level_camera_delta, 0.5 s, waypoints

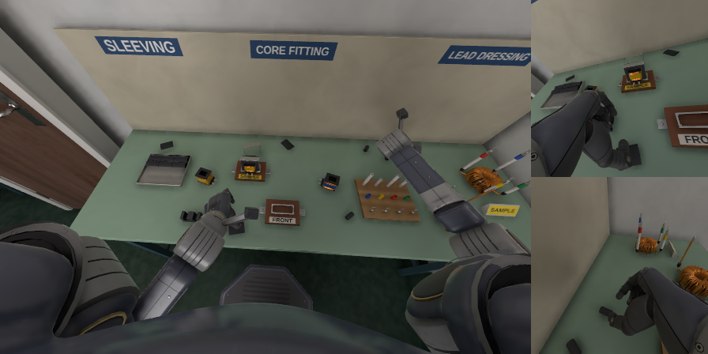R 507 547 469, 14 82 56, 98 -3 -19, 14, tips 15 26 124, 16 67 125, 6 43 73, -10 40 65, -21 39 59. L -90 536 220, 27 95 16, 35 5 -94, 28, tips 15 -17 108, 16 -76 107, 6 -44 73, -10 -40 65, -22 -39 59. Base. Head 4 57. Camera 1424, 0 84 54, 100 0 0

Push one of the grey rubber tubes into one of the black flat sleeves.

R506520503505511502501t500500500i499501500m500500501r500500501l500500500 L473548470490522513501t501501499i500498500m500500502r500500501l500500501 B500500500 E500499
